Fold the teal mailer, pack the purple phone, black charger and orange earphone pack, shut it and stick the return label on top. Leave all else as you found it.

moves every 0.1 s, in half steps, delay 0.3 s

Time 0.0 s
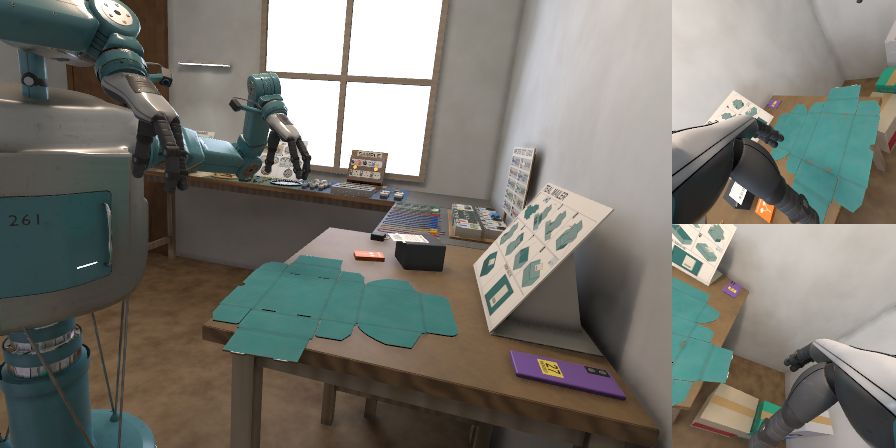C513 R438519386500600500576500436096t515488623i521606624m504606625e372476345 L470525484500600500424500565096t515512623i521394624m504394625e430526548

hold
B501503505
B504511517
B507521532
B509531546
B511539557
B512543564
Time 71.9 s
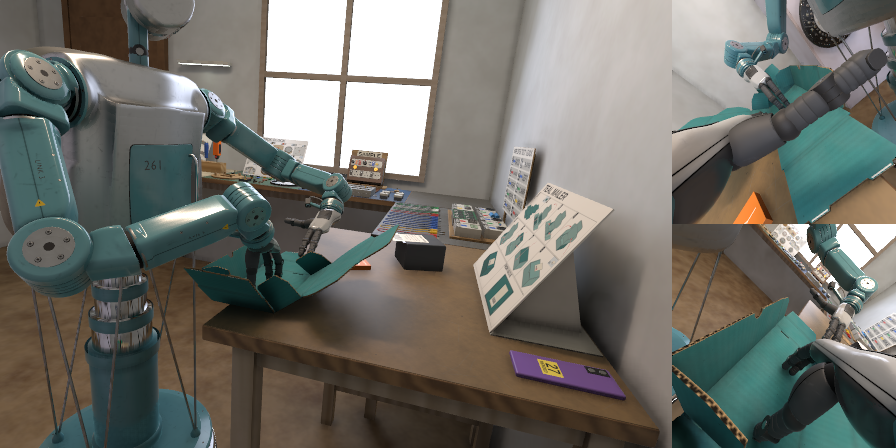C513 R466582442501600501527499596084t515498625i521596625m504597625e406550378 L493582500496598483523517596096t622499531i527357597m504349605e452529578

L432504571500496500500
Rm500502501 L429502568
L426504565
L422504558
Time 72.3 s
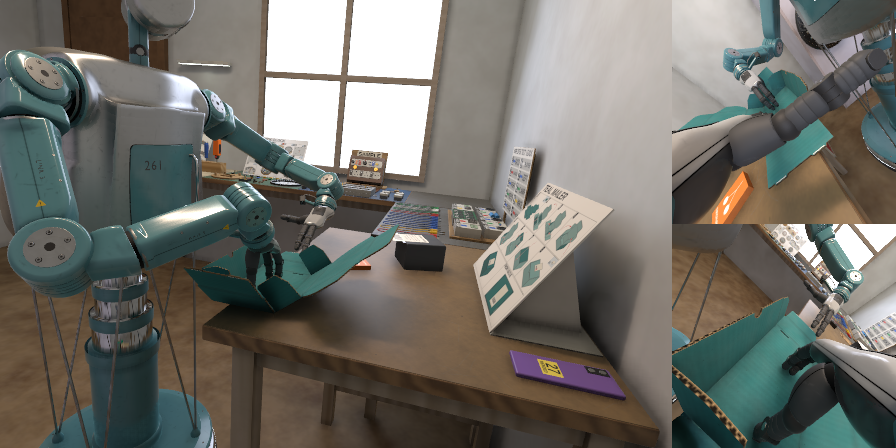C513 R467582442501600501527499596084t515497624i521596625m504598625e406550378 L484584514497598483520518596096t622499531i527357597m504347603e441521591

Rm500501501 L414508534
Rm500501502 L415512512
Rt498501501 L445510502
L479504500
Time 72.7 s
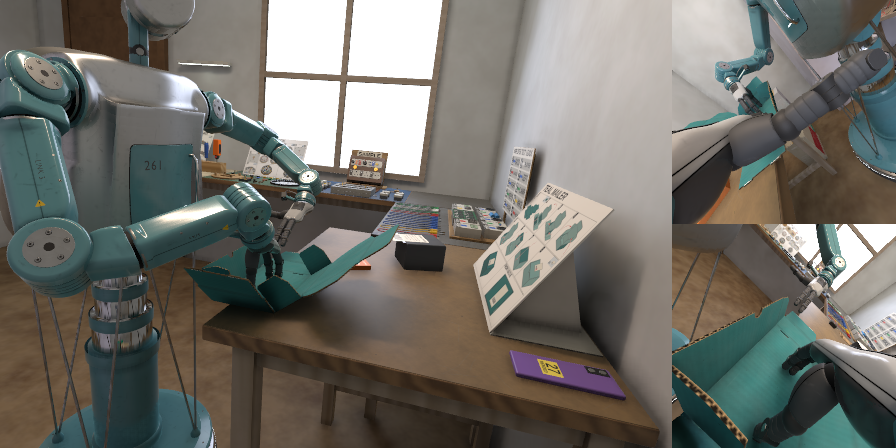C513 R467582442501600501527499596085t515497624i521596625m504597625e406550378 L468584526497598483520517597096t622499531i527357597m504347602e433504600

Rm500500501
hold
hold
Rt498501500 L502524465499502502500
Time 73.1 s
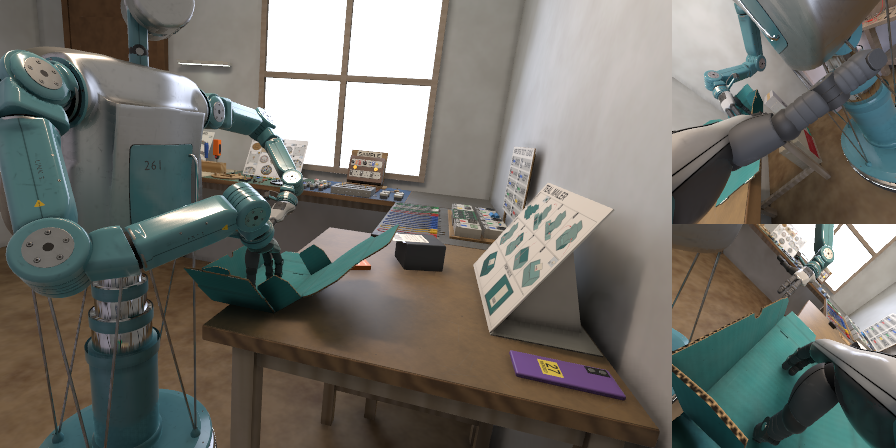C513 R467582442501600502527498596084t515497625i521596625m504597626e406550378 L458586527497598483520517596096t622499531i527357597m504347602e432499601

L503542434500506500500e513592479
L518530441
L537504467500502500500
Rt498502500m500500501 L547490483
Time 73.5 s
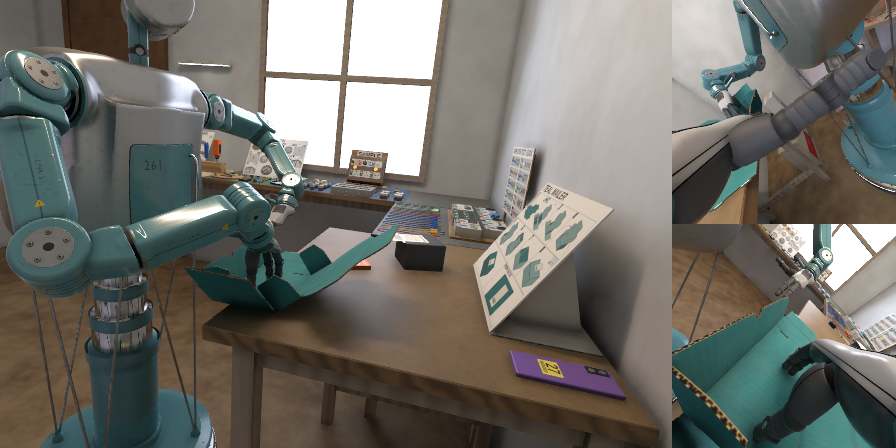C513 R467582443501600501527498596084t515497625i521596625m504597626e406550378 L458591519496598483522518596096t622499531i527357597m504347602e433509599

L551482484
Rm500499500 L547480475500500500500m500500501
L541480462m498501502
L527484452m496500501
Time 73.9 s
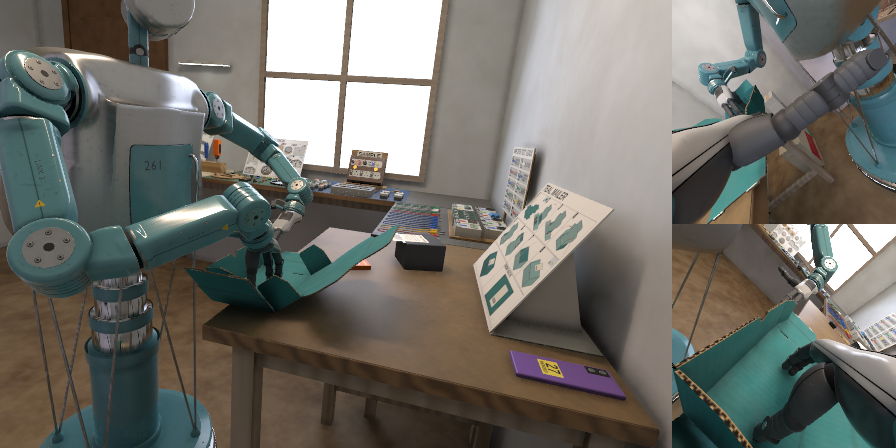C513 R467582442501600501527498596084t515497625i521596625m504597626e406550378 L467589515496598483523518596096t622499531i527357597m506348603e437517595

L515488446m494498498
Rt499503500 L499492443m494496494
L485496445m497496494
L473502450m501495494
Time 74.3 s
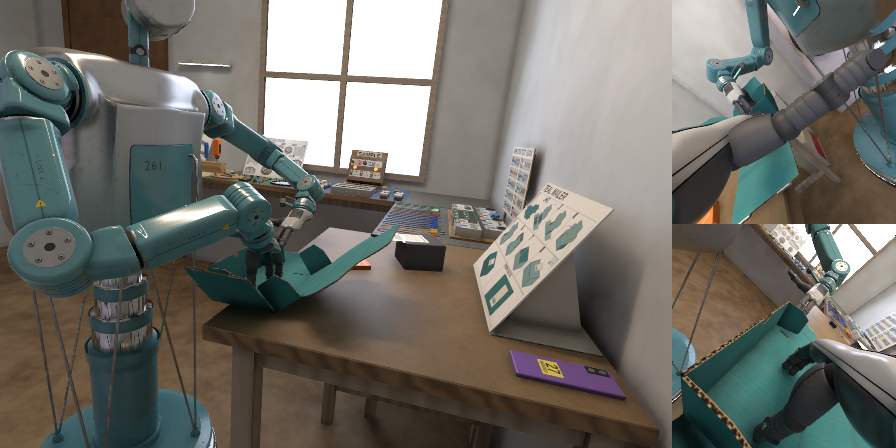C513 R467582443501600501527499596085t515497624i521596625m504597625e406550378 L473585504496598483523518596096t622499531i527357597m502348604e442524590

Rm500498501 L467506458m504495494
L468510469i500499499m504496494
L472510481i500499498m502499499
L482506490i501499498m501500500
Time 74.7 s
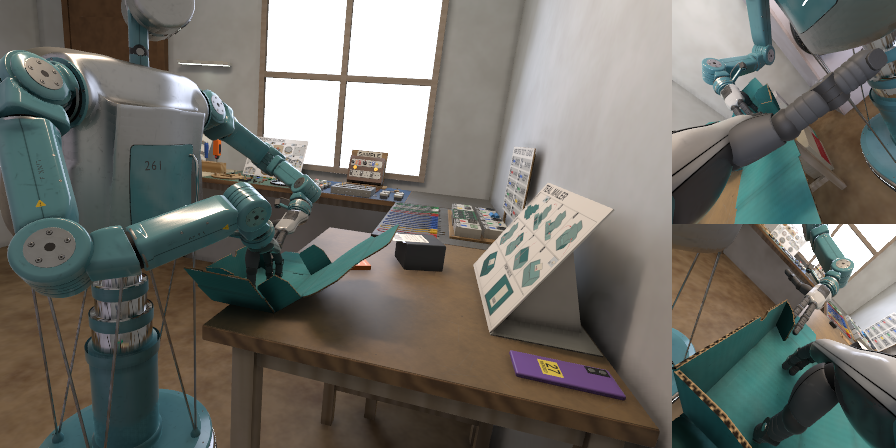C513 R467582442501600501527499596085t515497624i521596625m504597625e406550378 L467586494496598483523518596096t622499531i526357597m503344599e443528586

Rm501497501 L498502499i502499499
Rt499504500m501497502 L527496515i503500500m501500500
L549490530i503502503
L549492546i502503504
